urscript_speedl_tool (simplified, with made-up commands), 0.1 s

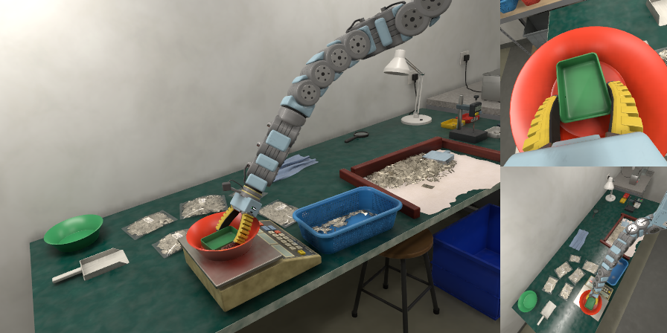R -147 616 986, -56 72 -40, -58 0 81, 76. Base. Camera 1503, -5 37 93, 99 13 0

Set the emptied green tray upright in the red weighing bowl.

speedl(in_tool([-0.003, 0.002, 0.008, 0.00, 0.00, 0.00]), a=5)
rq_move(70)
set_base([0.000, 0.000, 0.00])
